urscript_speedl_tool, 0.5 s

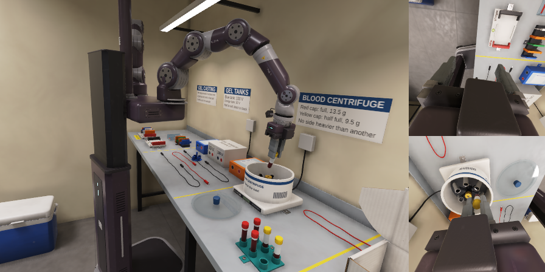R 276 242 790, -5 99 12, -89 1 -46, 18. L -439 168 1505, 0 100 -1, 93 0 36, 94. Base. Camera 464, 1 23 97, 100 -5 0

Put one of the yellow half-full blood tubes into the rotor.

speedl(in_tool([-0.107, -0.081, 0.116, 0.06, -0.12, -0.23]), a=5) # right
rq_move(218) # right
speedl(in_tool([0.001, 0.001, 0.000, 0.00, 0.00, 0.00]), a=5) # left
rq_move(0) # left
set_base([0.000, 0.000, 0.000])
